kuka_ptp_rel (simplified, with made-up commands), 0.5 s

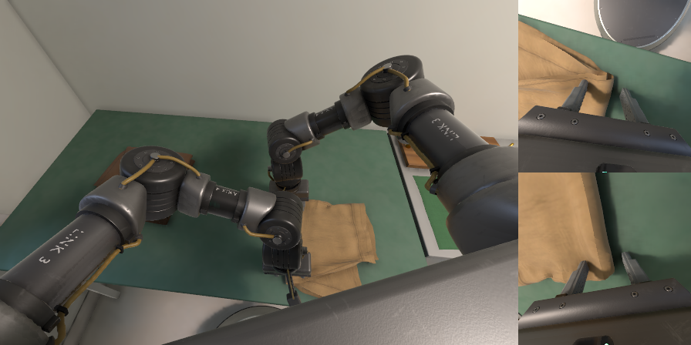R joints 83 19 -121 98 -67 -10 9, 449 -207 20, -6 -15 -99, 33 93 -16, 62. L joints 69 -20 -112 95 -67 -24 4, 260 -138 21, -2 -16 -99, 34 93 -16, 59. Torso joints 765. Base. Head -14 53. Camera 122 -18 692, 58 -15 -80, -25 -97 0

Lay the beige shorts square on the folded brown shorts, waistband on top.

R: PTP_REL {A1 -0.13, A2 -0.29, A3 -0.28, A4 0.14, A5 -0.33, A6 -0.62, A7 0.60}
R: GRIP(49.6)
L: PTP_REL {A1 -0.28, A2 -0.37, A3 -0.18, A4 -0.82, A5 0.30, A6 0.06, A7 -0.45}
L: GRIP(49.1)
